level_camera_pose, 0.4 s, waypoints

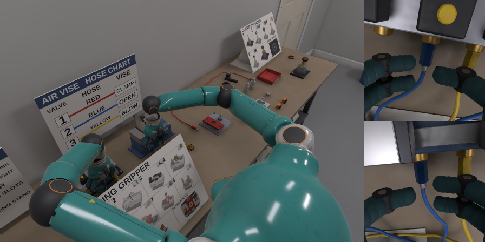R -125 814 733, -3 100 2, 71 1 71, 16, tips 0 -17 129, 12 16 130, -12 16 130. L -304 819 541, -6 100 3, 57 1 82, 16, tips 0 17 129, 12 -16 131, -12 -16 130. Base. Camera 884, 0 67 74, 100 1 0
R469703433497600502571501571016t500500500i500500500m500500500 L424705385494600503557501582016t500500500i500500500m500500500 B500500500

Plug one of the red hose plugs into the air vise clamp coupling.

R491680458487597521585500552026t500495500i500504500m500504500 L423688388487598514532491594026t500505500i500495500m500496500
